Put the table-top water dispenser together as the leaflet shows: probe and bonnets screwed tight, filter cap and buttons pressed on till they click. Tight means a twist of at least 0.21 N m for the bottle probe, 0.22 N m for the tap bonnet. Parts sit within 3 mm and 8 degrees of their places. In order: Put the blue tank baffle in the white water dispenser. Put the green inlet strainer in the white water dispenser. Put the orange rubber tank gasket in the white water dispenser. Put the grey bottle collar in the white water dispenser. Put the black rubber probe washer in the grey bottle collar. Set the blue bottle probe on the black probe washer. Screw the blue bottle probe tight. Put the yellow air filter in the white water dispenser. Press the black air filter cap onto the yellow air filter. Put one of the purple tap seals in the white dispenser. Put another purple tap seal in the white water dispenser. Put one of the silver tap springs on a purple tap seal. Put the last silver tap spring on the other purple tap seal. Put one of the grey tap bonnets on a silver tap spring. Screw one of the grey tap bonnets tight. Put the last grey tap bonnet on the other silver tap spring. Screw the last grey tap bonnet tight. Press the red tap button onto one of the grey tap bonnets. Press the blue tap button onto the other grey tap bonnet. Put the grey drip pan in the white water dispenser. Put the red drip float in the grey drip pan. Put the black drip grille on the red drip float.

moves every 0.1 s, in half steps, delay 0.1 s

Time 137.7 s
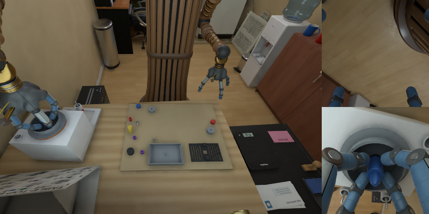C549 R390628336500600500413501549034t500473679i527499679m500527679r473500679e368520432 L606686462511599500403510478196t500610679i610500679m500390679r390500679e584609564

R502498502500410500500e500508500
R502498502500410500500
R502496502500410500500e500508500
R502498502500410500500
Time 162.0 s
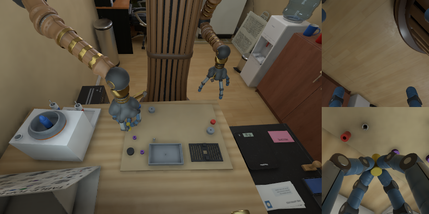C549 R465655354500600500493500400015t500484678i518499679m500518679r484500679e389535406 L606686462511599500403510478196t500610679i610500679m500390679r390500679e584609565

R439420482500464500500 Le500502498
R431422477502464500500
R425428475502464500500
R423436477500464500500
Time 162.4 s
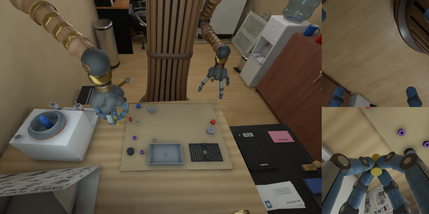C549 R452636350500600500519499402015t500484678i518499679m500518679r484500679e382520412 L606685462511599500403510478196t500610679i610500679m500390679r390500679e584609564

R421438475500464500500
R419442473500464502500e479468531
R417444473500464502500e483470527
R415446473500464502500i489502494m499487494r513501493e483480527
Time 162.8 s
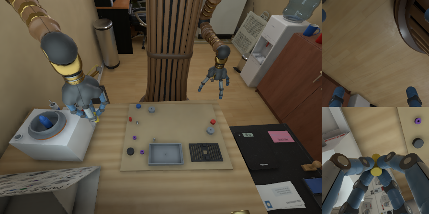C549 R434623344501600500546499411015t500484678i518499679m500518679r484500679e375513421 L606686462511599500403510478196t500610679i610500679m500390679r390500679e584609564

R413450472500464500500e485486523
R413454472500464500500
R411456470500464502500
R409464470500464502500e494502510
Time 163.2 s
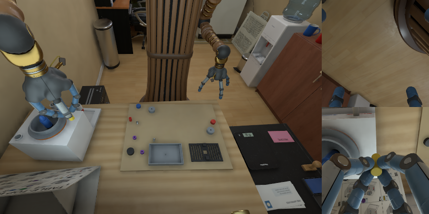C549 R414612337501600500569499428015t500484678i518500679m500518679r484500679e371509427 L606686462511599500403510478196t500610679i610500679m500390679r390500679e584609564

R409468468500464502500e498498506
R407474470500464502500e500504500
R405482470500464502500e502516492
R405498470498464502500e505524486
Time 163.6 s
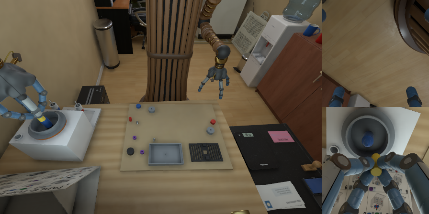C549 R393605330501600500586500450015t500484678i518500679m500518679r484500679e370510429 L606686462511599500403510478196t500610679i610500679m500390679r390500679e584609564

R407512468498466502500e509530482
R421536475498470502500
R443558482498474502500i489502494m498487492r513502493
R468562489498484504500
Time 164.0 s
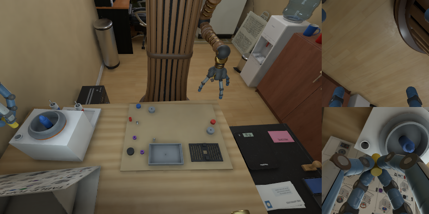C549 R372609323501600501596499474015t500484678i518500679m500518679r484500679e372517425 L606686462511599500403510478196t500610679i610500679m500390679r390500679e584609564

R488550496
R500526500
R504506504
hold
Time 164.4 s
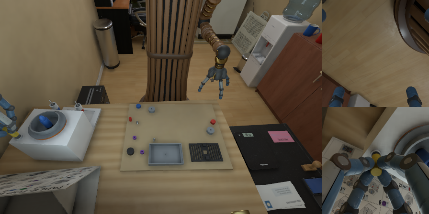C549 R367620322501600500598499481015t500484678i518500678m500518679r484500679e373525423 L606686462511599500403510478196t500610679i610500679m500390679r390500679e584609564

hold
hold
R502498500
hold
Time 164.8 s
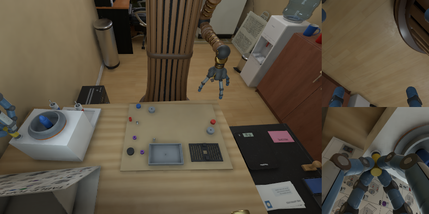C549 R367620322500600500598500481015t500484678i518500678m500518679r484500679e373525424 L606686462511599500403510478196t500610679i610500679m500390679r390500679e584609564

hold
hold
R502498502
R502502502e504498492
R502508502
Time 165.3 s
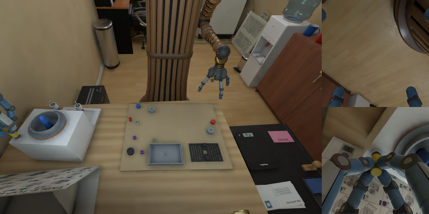C549 R367620322500600500598500481015t500484678i518500678m500518679r484500679e373525423 L606686462511599500403510478196t500610679i610500679m500390679r390500679e584609564

R502508502
R504508502
R502508502
R502508502
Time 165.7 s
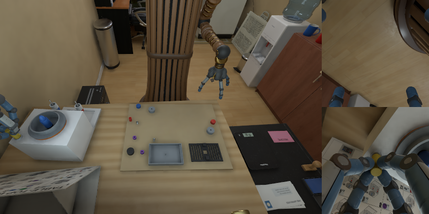C549 R367623321500600500598500481015t500484678i518500678m500518679r484500679e373526423 L606686462511599500403510478196t500610679i610500679m500390679r390500679e584609564

R502506502
hold
Ri490503495m499487493r513502493
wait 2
R502510502
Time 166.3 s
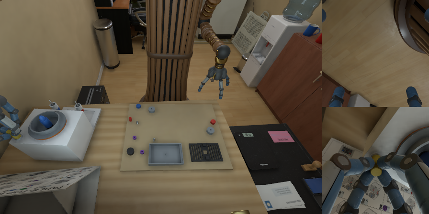C549 R367624321500600500598500481015t500484678i518500678m500519679r484500679e374527423 L606686462511599500403510478196t500610679i610500679m500390679r390500679e584609564

R502524502
R504530502
R504524502
R504512502
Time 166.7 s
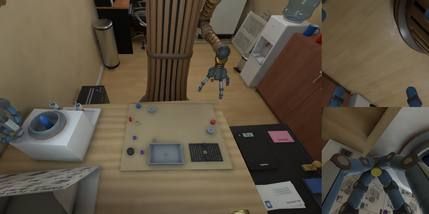C549 R367629321500600500598500481015t500484678i518500679m500519679r484500679e374530422 L606686462511599500403510478196t500610679i610500679m500390679r390500679e584609564

R502502502
hold
hold
Rt500503499i495501498m499493497r507501497
Rt500499500i499500500m500499500r501500500
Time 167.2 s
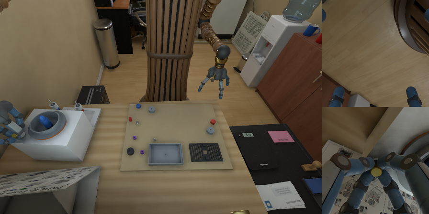C549 R367631321500600500598500481015t500484678i518500679m500519679r484500679e374532422 L606686462511599500403510478196t500610679i610500679m500390679r390500679e584609564

Ri501500500m500501500r499500500
Rt500498499i502500499m500501499r499500499
Rt500498499i502500499m500502499r498500499
Rt500497500i503500500m500503500r497500500
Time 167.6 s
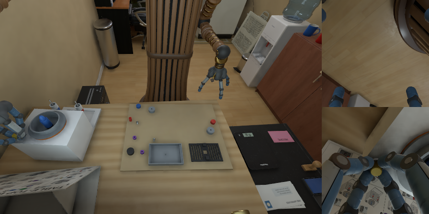C549 R367631321500600500598500481018t500483678i519500679m500520679r482500680e374531422 L606686462511599500403510478196t500610679i610500679m500390679r390500679e584609564

Rt500497500i504500500m500504500r496500500
Rt500497500i502500500m500502500r496500500
hold
Rt500498501m500499500
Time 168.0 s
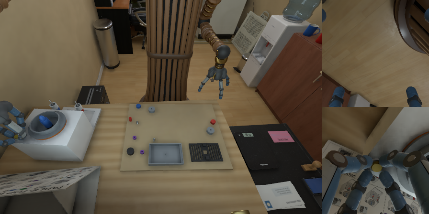C549 R367631321500600500598500481025t500479678i523500678m500524679r479500679e374532422 L606686462511599500403510478196t500610679i610500679m500390679r390500679e584609564

hold
hold
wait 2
R504476502e500486500
R508452504i500500501e496470502
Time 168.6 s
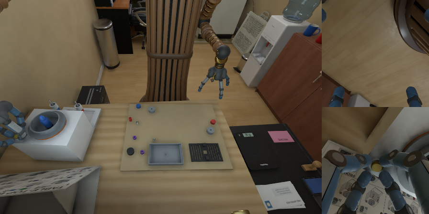C549 R367631321500600500598500481026t500477679i523500678m500523679r477500679e374531422 L606686462511599500403510478196t500610679i610500679m500390679r390500679e584609564

R524434505500504500500e494458504
R544428506500506498500e496458504
R570442505500508498500e500462500
R594470508502510500500e506474492
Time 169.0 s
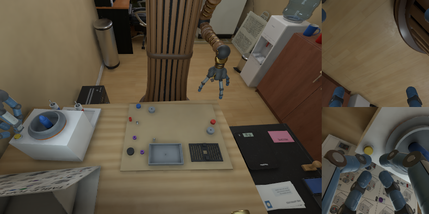C549 R374617322500600499597500477026t500477679i523500679m500523679r477500679e373523424 L606686462511599500403510478196t500610679i610500679m500390679r390500679e584610565

R606496508502510500500e511488486
R606512508500508500500e511500486
R602522508500508498500e515508479
R602528508500510498500e519514473
